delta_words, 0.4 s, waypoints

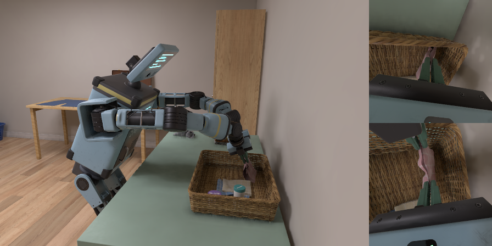R 313 513 1241, 42 86 27, 90 -39 -18, 4. L 330 514 1334, 36 92 -17, 90 -39 -18, 5. Base. Camera 622, 0 25 97, 100 -1 0

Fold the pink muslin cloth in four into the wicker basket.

R left 17 down 3 away 2 tipaway 1 close 4 L left 17 down 2 away 3 tipaway 1 open 1
